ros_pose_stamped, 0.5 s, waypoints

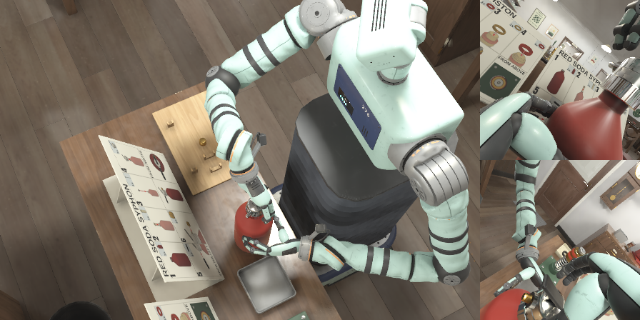R 374 75 279, 1 -1 -100, -11 99 -1, 62, tips 13 2 104, 18 76 105, 3 76 105. L 376 92 147, 26 -96 -9, -96 -26 0, 81, tips 13 12 103, 17 -87 105, 4 -87 105. Base. Camera 661 491 1677, -19 -35 -91, -90 44 2
right_pose: {position: {x: 0.3742, y: 0.0746, z: 0.2795}, orientation: {x: -0.056, y: 0.998, z: -0.003, w: 0.003}}
right_gripper: {position: 0.0617}
right_thumb: {thumb_x: 0.0132, thumb_y: 0.0018, thumb_z: 0.1041}
right_index: {index_x: 0.0180, index_y: 0.0760, index_z: 0.1050}
right_middle: {middle_x: 0.0030, middle_y: 0.0762, middle_z: 0.1053}
left_pose: {position: {x: 0.3760, y: 0.0925, z: 0.1472}, orientation: {x: 0.587, y: -0.448, z: 0.536, w: 0.410}}
left_gripper: {position: 0.0806}
left_thumb: {thumb_x: 0.0126, thumb_y: 0.0117, thumb_z: 0.1025}
left_index: {index_x: 0.0172, index_y: -0.0868, index_z: 0.1050}
left_middle: {middle_x: 0.0035, middle_y: -0.0871, middle_z: 0.1054}
base: {forward: 0.0000, left: 0.0000, turn_left: 0.000}

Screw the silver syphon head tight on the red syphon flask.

right_pose: {position: {x: 0.3751, y: 0.0745, z: 0.3291}, orientation: {x: -0.507, y: 0.862, z: -0.006, w: 0.002}}
right_gripper: {position: 0.0615}
right_thumb: {thumb_x: 0.0133, thumb_y: 0.0016, thumb_z: 0.1042}
right_index: {index_x: 0.0180, index_y: 0.0765, index_z: 0.1050}
right_middle: {middle_x: 0.0030, middle_y: 0.0760, middle_z: 0.1055}
left_pose: {position: {x: 0.3759, y: 0.0928, z: 0.1476}, orientation: {x: 0.585, y: -0.447, z: 0.539, w: 0.410}}
left_gripper: {position: 0.0716}
left_thumb: {thumb_x: 0.0121, thumb_y: 0.0068, thumb_z: 0.1035}
left_index: {index_x: 0.0177, index_y: -0.0829, index_z: 0.1065}
left_middle: {middle_x: 0.0032, middle_y: -0.0854, middle_z: 0.1060}
base: {forward: 0.0006, left: -0.0001, turn_left: -0.001}
